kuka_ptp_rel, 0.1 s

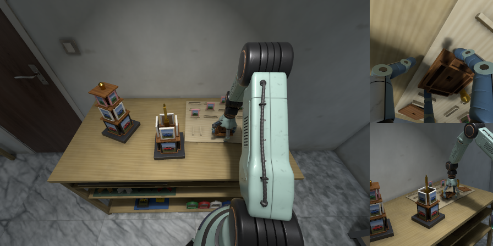R joints 41 44 101 5 33 -10, 372 -338 60, -2 1 -100, 81 -58 -2, 94, tips 0 -42 147, 57 23 147, -57 22 147. Torso joints 312. Base. Head -34 47. Camera 35 166 764, 56 -38 -74, -56 -83 0

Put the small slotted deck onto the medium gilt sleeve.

PTP_REL {A1 0.01, A2 -0.20, A3 0.02, A4 -0.02, A5 0.18, A6 0.02}
GRIP(79.1)
